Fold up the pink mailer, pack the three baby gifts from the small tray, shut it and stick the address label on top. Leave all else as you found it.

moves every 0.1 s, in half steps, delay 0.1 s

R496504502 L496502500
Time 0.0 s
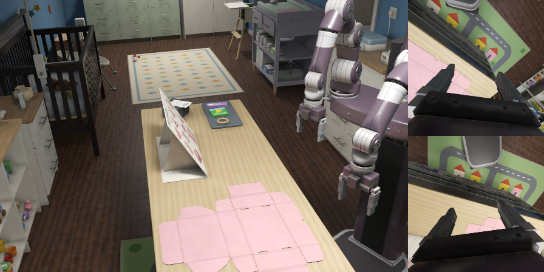C527 R600695613499600499561500420094e619579638 L613705512499600500561500421094e650604546

R496498500 L496496500
R496484500e516474505 L497484499e512470498
R496468500e515458503 L497470499e511454496
R496462500e514450501 L497462499e511448496
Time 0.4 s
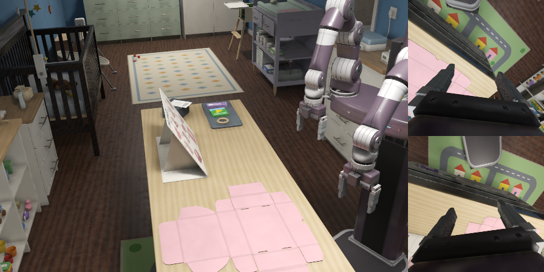C527 R600692613499600499561500421094e620577639 L613702512499600500561500421094e650602547

R496468502e513456499 L496468500e511454496
R496482502e514468501 L496480500e511466496
R496496500
hold
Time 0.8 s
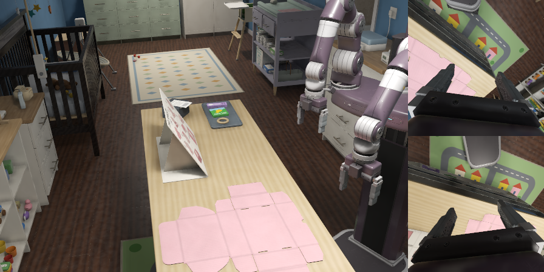C527 R600686613499600499561500421094e619569638 L613695512499600500561500421094e650595546

hold
hold
hold
B502500497
B508499487
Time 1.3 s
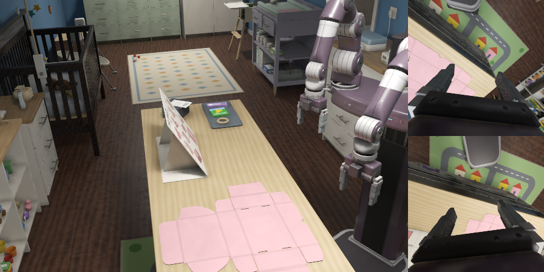C527 R600686613499600499561500421094e619569638 L613695512499600500561500421094e650595547

B516498473
B524497459
B531496447
B537495438
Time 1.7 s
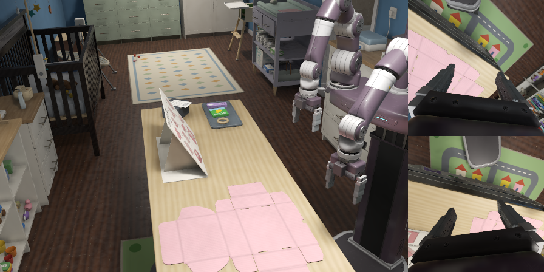C527 R593686616499600499554500416094e613570640 L598695515499600500555501416094e637595546

B540494432
B541494430
B540494432
B539494437
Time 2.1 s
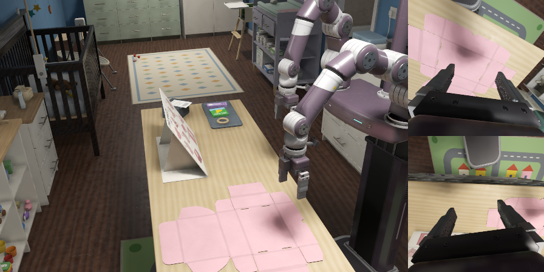C527 R574686627499600500536500407094e601569646 L559696526500600500537500407094e605595549

B533496446
B525497457
B516498470
B507500486
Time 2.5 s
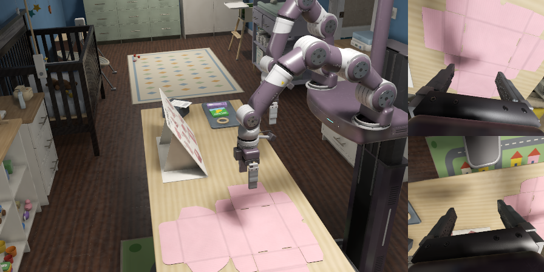C527 R561686639499600500520500402094e592569653 L528696542500600500520500402094e580593556

hold
hold
hold
hold
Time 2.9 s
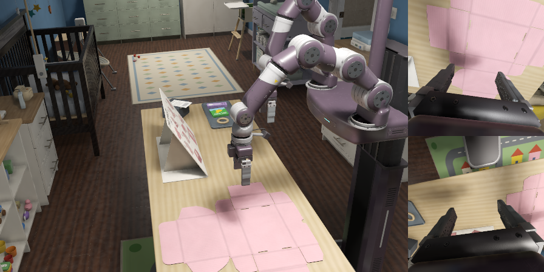C527 R560686641499600500518500402094e591569654 L525695545499600500518500402094e576593558

hold
hold
hold
hold
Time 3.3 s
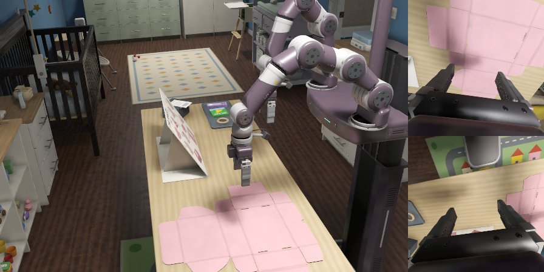C527 R560686641499600500518500402094e591569654 L525696545500600500518500402094e576594557

R503516485500500500493 L520514491500500500492
R503534464500500500480 L539532479500500500476
R502548446 L553546468
R502558433500500500486 L566554462500500500485
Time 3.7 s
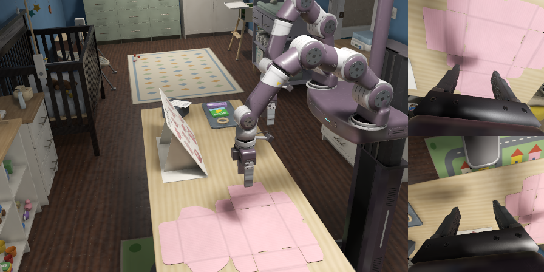C527 R560690637499600500518500402074e588571650 L529699543500600500518500402070e577594556

R503564427 L574558460
R506564428498500501487 L575558461500500500484
R504564429 L575558461
R504564429498500501487 L575558461497500499485
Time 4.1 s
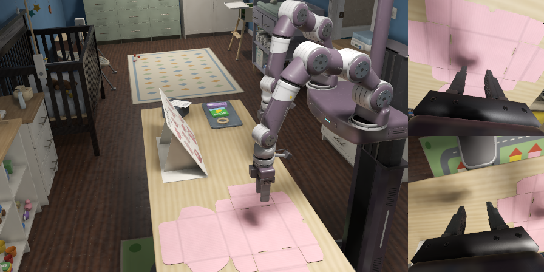C527 R560703621500600501518501402047e581582636 L544711533499600501518501402039e579597548

R504562429 L572558461
R503564427496500502486 L572558461500500500485
R503564427 L572558461
R503564430497500499489 L571558463499502498492
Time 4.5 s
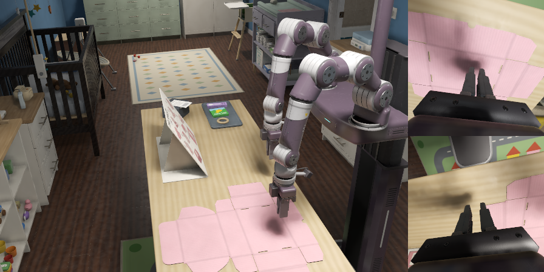C527 R561717605500600501518501402020e578596622 L560724524499600501518501402008e582603537

R503564430 L559548470
R503562430498500501492 L543534479
R502550442 L524518489
R503538460
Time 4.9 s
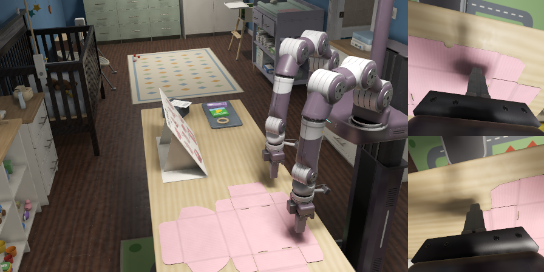C527 R561731589500600501517501402000e579611611 L573735517500600501517501401000e586611528

R502522478
hold
hold
hold
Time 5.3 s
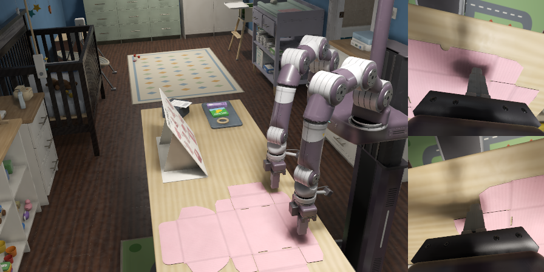C527 R562736583500600501517501402000e579617608 L573736516500600500517500401000e586612527

hold
hold
L502502504
R502502504
hold
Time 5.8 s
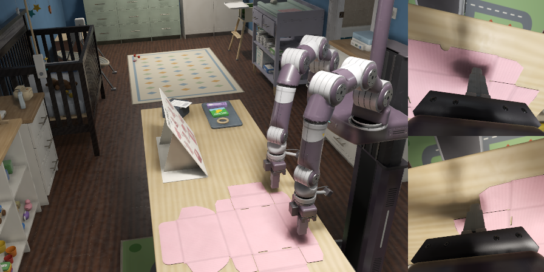C527 R562736583500600500517500402000e579617608 L573736516500600500517500401000e586612527

hold
hold
R504508507 L503506510
R507516512497502499500 L505512518498500501500
R506518511 L504516516
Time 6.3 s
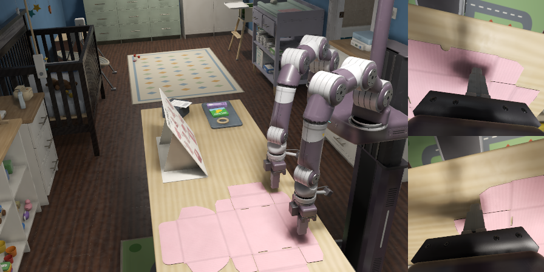C527 R562736584500600500517500402000e579617608 L574736517500600500517500401000e586612527

R502518504500500500500 L502516508
R503514501 L501514502
R503510501 L500512500
R501508502 L501508502
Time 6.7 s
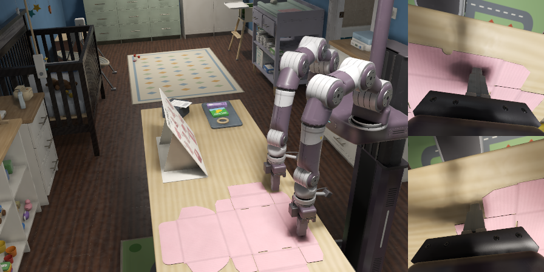C527 R562740585500600500517500401000e579620607 L574739519500600500517500401000e585615528

R501508502 L502506504
hold
hold
R501502502 L501510502
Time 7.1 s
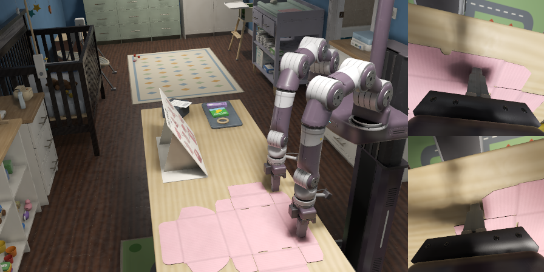C527 R563741585500600500517500401000e579621607 L574740519500600499517499401000e585616528

R503500501 L501514502
R502500495500494500500
R499502487500488500500 L501516502
R499504487500488500500
R500502491499492503500
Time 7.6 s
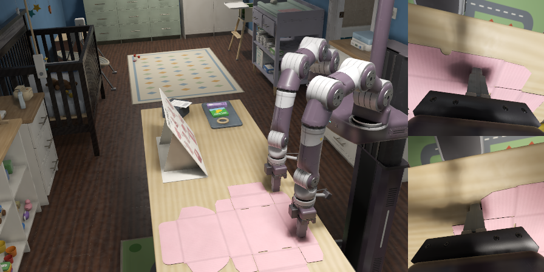C527 R563741584500600500521500402000e579621607 L574740519500600499517499401000e585616528

R500498496497496515500
R500492496495498528500
R502488492494498526500
R504486491494500519500
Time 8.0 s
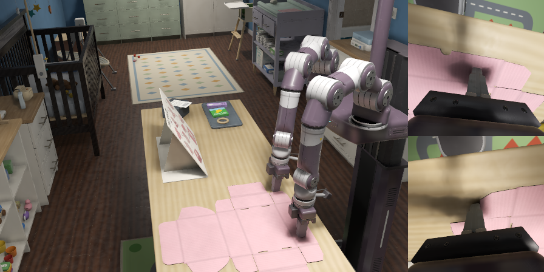C527 R562740583489599499525502403000e583620606 L574740518500600499517499401000e585616528

R505484488494512510500 L502516504
R506480485492524502500
R507474480493522499500
R508468473495512498500
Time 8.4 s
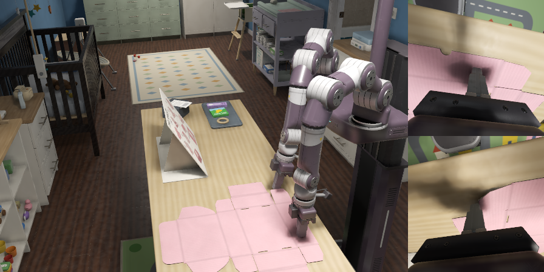C527 R563736582480598497515500401000e589618609 L574740518500600499517499401000e585616528

R508468464496502497500
R505474456498496496500
R506482449499494494500
R505490443500490488500
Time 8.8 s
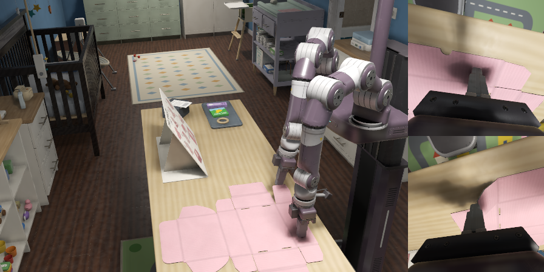C527 R565728577481598498512500401000e591612607 L574740518500600499517499401000e585616528

R505500443502492483500
R507508446501498481500
R509516450501500481500
R508520452500500484500
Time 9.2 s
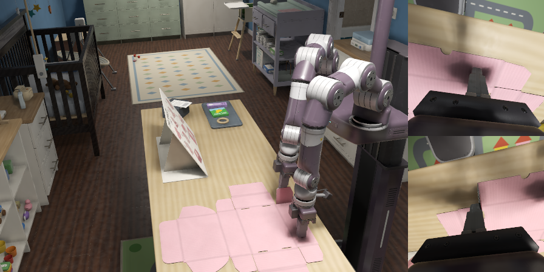C527 R566727564493600499517500401000e589616602 L574740518500600499517499401000e585616528

R507528459500500491500
R507536467
R505536477
R503532485
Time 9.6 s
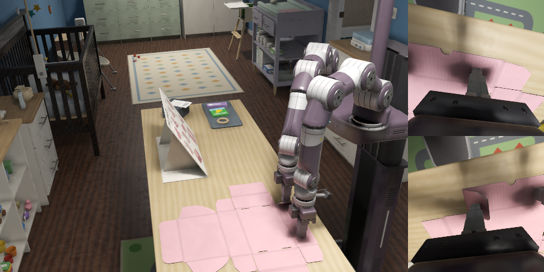C527 R568732555500600500517500401000e589627598 L574740518500600499517499401000e585616528

R501526490
R502520495
R501512497
R500508500
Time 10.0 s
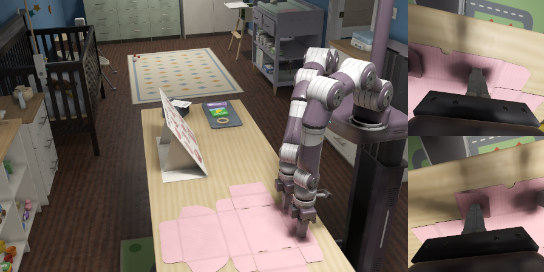C527 R568738552500600500517500401000e589633597 L574740518500600499517499401000e585616528

R500508500
R500508500
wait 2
R501488502
R501468502
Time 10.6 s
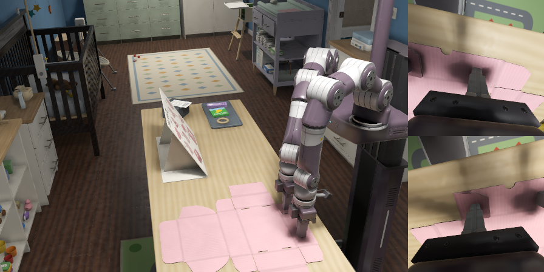C527 R568738552500600500517500401000e589634597 L574740518500600499517499401000e585616528

R500444504
R500430512500502500519 L502512504
R495430523 L504492503
R492440539502502499540 L504468500
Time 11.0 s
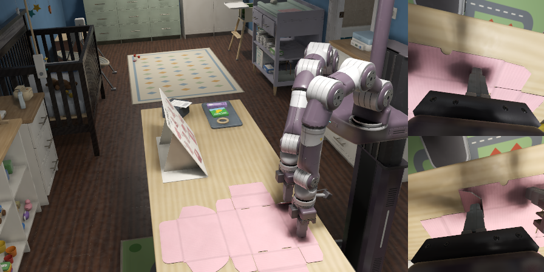C527 R568727553500600499516499401000e590622599 L574740518500600499517499401000e585616528

R492464548502500499540 L506438490501502502500
R495494549500500500540 L511420478
R500526530500500500513 L515424460500500500500
R502548508 L516434441
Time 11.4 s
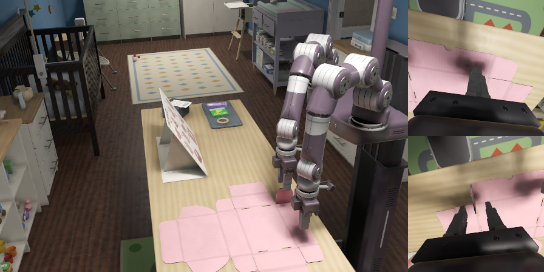C527 R566719562500600499516499401043e588611604 L575728516499600500516500401000e590605528

R501548497 L515440432501498497500
R501536497500500500460 L515442432
R501518502500500500460 L513450445499498498500
R502506504500500500462 L512464464
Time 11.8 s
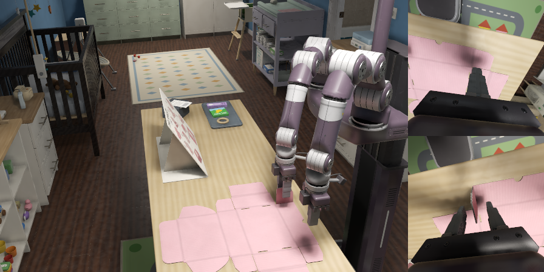C527 R567728562501600500516500401038e587618602 L578714501499600500517500402000e599595525

L507480480
hold
hold
hold
